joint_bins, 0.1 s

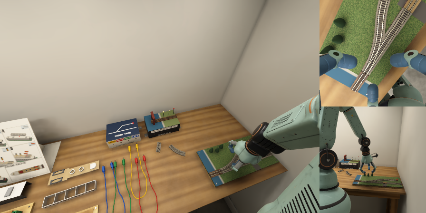R joints 42 2 144 16 18 117, 234 -215 109, 15 -13 -98, -98 -14 -14, 53, tips 0 -33 135, 31 18 137, -31 18 137. Torso joints 285. Base. Camera 53 194 682, 72 -14 -68, -20 -98 0

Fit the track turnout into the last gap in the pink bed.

129 118 130 135 123 122 188 128 117 130 136 133 129 120 132 129 128 128 128 128
